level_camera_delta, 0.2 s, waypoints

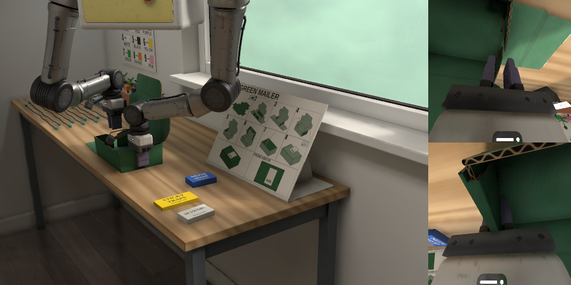R -268 617 1683, 0 100 1, -53 -1 85, 9. L -388 540 1881, 2 100 -3, -52 4 85, 20. Base. Camera 1421, -1 31 95, 100 3 0

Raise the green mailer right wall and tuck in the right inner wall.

R501500500500500499491 L504484511489500493482 B499499500
